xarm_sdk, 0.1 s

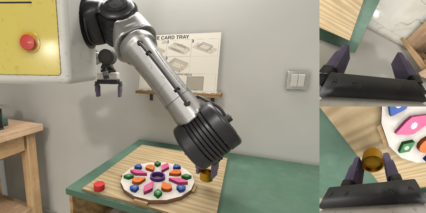R 166 -509 929, 0 0 -100, 55 84 0, 45. L 442 -76 1166, 0 0 -100, 0 100 0, 94. Base. Camera -552 -378 1290, 98 6 -18, 6 -100 1
right.set_servo_cartesian([165.7, -509.0, 928.6, -179.8, -0.1, 146.9])
right.set_gripper_position(408)
left.set_servo_cartesian([442.1, -76.0, 1165.9, -180.0, 0.0, -180.0])
left.set_gripper_position(850)
base.move(0.0, 0.0, 0.0)

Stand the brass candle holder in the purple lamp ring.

right.set_servo_cartesian([173.4, -470.4, 948.6, -179.9, -0.2, 146.9])
right.set_gripper_position(319)
left.set_servo_cartesian([442.3, -75.7, 1165.9, -180.0, 0.0, -180.0])
base.move(0.0, 0.1, 0.0)
